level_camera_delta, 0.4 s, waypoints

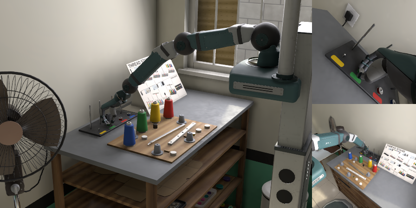R -233 814 1981, -2 100 1, -89 -2 45, 13, tips 15 32 124, 24 59 125, 6 60 125. Base. Camera 846, 0 34 94, 100 0 0

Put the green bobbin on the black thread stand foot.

R501504500500500500487t501506499i499496499m500496499 B500500500
